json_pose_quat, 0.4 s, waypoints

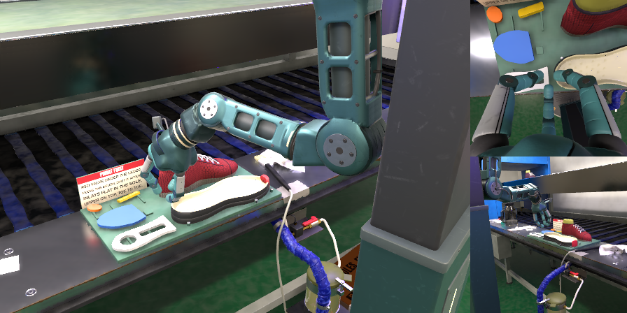R 406 48 897, 33 -5 -94, -71 -67 -22, 20, tips 0 -19 153, 16 9 153, -16 9 152. Base. Camera -250 583 1400, 58 -68 -45, -76 -65 0
{"arm": {"position": [0.406, 0.048, 0.897], "rotation": [0.046, -0.898, 0.406, -0.163], "gripper": 0.020, "thumb": [0.000, -0.019, 0.153], "index": [0.016, 0.009, 0.153], "middle": [-0.016, 0.009, 0.152]}, "base": [0.000, 0.000, 0.000]}

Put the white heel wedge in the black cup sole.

{"arm": {"position": [0.370, 0.102, 0.884], "rotation": [0.063, -0.886, 0.429, -0.162], "gripper": 0.021, "middle": [-0.016, 0.009, 0.153]}}
